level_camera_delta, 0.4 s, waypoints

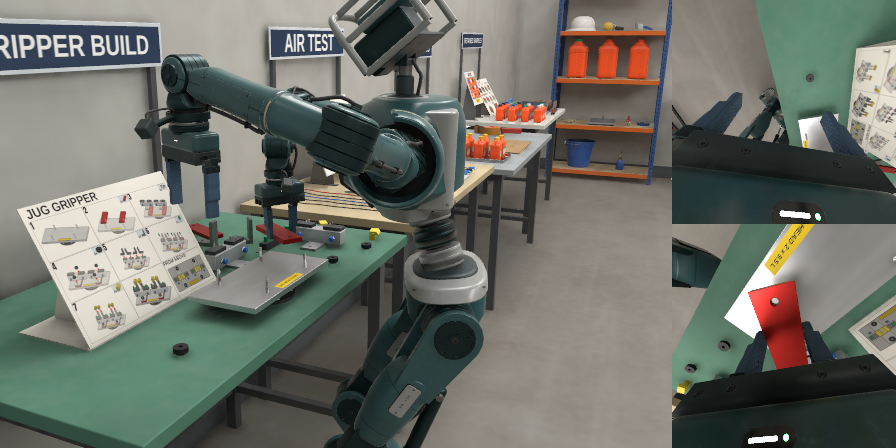R -132 450 1536, 2 100 0, -86 2 -51, 50. L -235 262 1064, 0 100 0, -65 0 76, 110. Base. Camera 578, 0 27 96, 100 0 0

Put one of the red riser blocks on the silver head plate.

R478504394498443500490 L500500500
